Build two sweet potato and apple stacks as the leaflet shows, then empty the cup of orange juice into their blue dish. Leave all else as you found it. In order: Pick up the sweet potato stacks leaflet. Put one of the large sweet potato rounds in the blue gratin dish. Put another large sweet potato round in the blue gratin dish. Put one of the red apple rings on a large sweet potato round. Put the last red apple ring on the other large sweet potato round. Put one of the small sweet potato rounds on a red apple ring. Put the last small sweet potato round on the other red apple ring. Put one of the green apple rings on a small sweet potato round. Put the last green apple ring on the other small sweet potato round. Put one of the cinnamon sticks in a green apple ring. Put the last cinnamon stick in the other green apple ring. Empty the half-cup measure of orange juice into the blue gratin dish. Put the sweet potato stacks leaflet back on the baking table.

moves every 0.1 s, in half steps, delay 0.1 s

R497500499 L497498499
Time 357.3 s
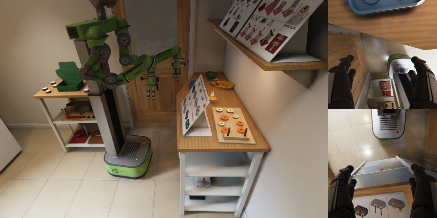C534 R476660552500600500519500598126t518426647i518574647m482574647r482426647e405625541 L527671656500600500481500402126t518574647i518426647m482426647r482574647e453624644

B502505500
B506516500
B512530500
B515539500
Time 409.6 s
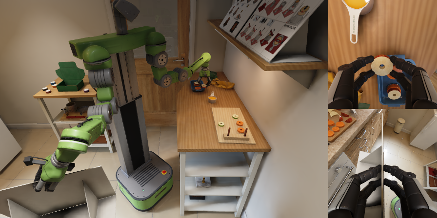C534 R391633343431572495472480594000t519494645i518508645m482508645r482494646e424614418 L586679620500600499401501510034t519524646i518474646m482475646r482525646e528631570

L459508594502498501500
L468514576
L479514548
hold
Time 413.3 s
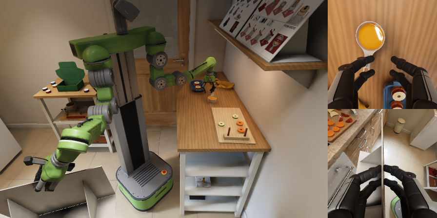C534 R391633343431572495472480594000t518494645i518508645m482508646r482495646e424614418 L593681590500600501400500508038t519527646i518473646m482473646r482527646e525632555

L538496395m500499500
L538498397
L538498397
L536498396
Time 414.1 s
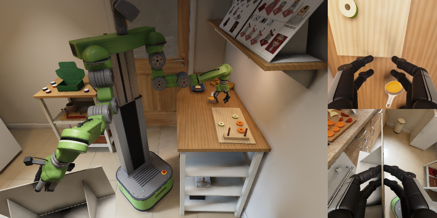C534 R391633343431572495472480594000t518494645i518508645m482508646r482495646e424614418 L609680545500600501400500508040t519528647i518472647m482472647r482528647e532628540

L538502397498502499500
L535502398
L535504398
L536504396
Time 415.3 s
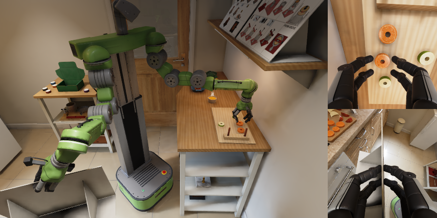C534 R391633342431572495472480594000t518494645i518508645m482508646r482495646e424614418 L628685492499600500400499509040t519528647i518472647m482472647r482528647e554617516

hold
hold
Re501496496 L499516504e503516499
L496530505
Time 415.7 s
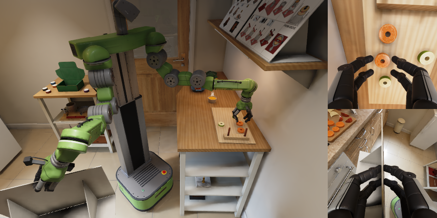C534 R391633343431572495472480594000t518494645i518508645m482508646r482495646e424614418 L628685492500600500400500509040t519528647i518472647m482472647r482528647e554617516

L496534505
L499526504
L499520504
L497512501t500497500i500503500m500503500r500497500
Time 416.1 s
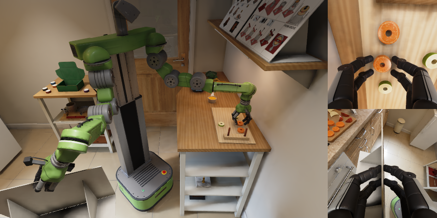C534 R391633343431572495472480594000t518494645i518508645m482508646r482495646e424613418 L627691492500600500400500509040t519528647i518472647m482472647r482528647e554621516

L497504501500502500500t500495500i500505500m500505500r500495500
L497500501500504500500i500505500r500495500
Lt500495500i500505500m500505500r500495500
L497500501500502500500t500499500i500501500m500501500r500499500
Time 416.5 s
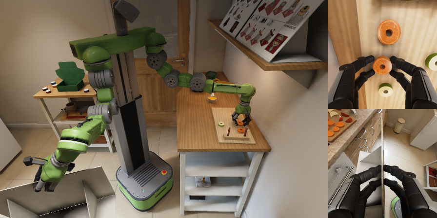C534 R391633343431572495472480594000t518494645i518508645m482508646r482495646e424613418 L627693492500600500401500511033t519524646i518475647m482475647r482525647e554622516

L497500501500504500500t500496499i500506498m500506498r500494498
L499496504t500493498i500511497m500510497r500489497
L495478515t500491497i500514496m500513496r500486496e494504506
L490460530m500511497r500488496e487504514
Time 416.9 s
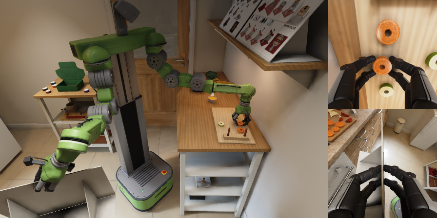C534 R391633343431572495472480594000t518494645i518508645m482508646r482495646e424613418 L627693492500600500401500513028t519521646i518478646m482479646r482522646e554622516

Re501498498 L481456561e476508532
L474460588
L468470605r500490497
L467476609
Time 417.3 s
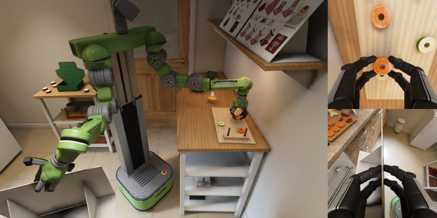C534 R391633343431572495472480594000t518494645i518508645m482508646r482495646e424613418 L624685504500600500401500513025t519520646i518479646m482480646r482520646e549624522

L468482612
L468484612
L468486612
L468486612500498500500
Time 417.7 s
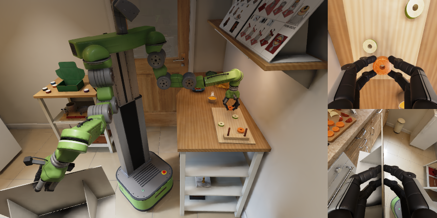C534 R391633343431572495472480594000t518494645i518508645m482508646r482495646e424613418 L617681526500600500401500513025t519520646i518479646m482480646r482520646e541627533

L468488612
Rt501513493m500477487r500518491 L466490611
L466492611e484508539
L468492612e489508538
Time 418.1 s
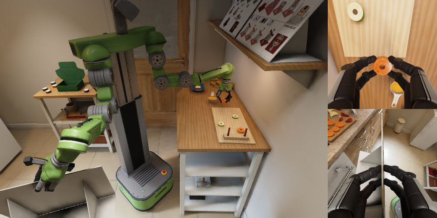C534 R391633343431572495472480594000t518494645i518508645m482508646r482495646e424613418 L611678549501600499401501512025t519520646i518479646m482480646r482520646e535628542

L469492610e491504539
L469492610e491498539
L466494611502498501500e493498540
L466494611e498500544
